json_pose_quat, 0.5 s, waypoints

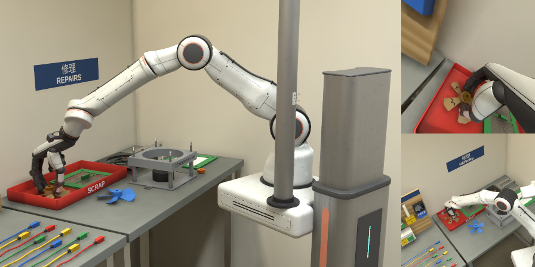R 645 519 38, 1 0 -100, 95 32 1, 46, tips 21 32 177, 34 100 178, 9 100 178, -14 59 83, -31 58 75. Base. Camera -953 1188 605, 75 -62 -23, -64 -77 0
{"arm": {"position": [0.645, 0.519, 0.038], "rotation": [0.001, 0.583, 0.813, 0.003], "gripper": 0.046, "thumb": [0.021, 0.032, 0.177], "index": [0.034, 0.100, 0.178], "middle": [0.009, 0.100, 0.178], "ring": [-0.014, 0.059, 0.083], "little": [-0.031, 0.058, 0.075]}, "base": [0.000, 0.000, 0.000]}

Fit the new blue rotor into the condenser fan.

{"arm": {"position": [0.617, 0.488, 0.083], "gripper": 0.058, "thumb": [0.021, 0.026, 0.177], "index": [0.033, 0.106, 0.178], "middle": [0.009, 0.106, 0.178], "ring": [-0.014, 0.058, 0.093], "little": [-0.031, 0.056, 0.082]}}
